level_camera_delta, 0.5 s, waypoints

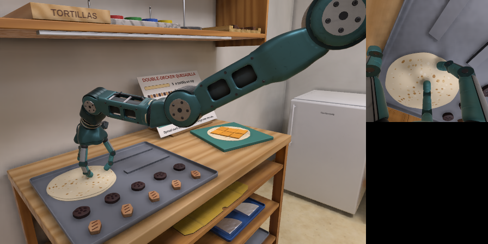R -296 362 714, 0 100 0, 76 0 -66, 96, tips 0 -103 143, 28 16 152, -28 16 152. Base. Camera 384, -1 28 96, 100 3 0

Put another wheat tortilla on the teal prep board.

R500500500500500500488t500500501i492496501m508495501 B500500500
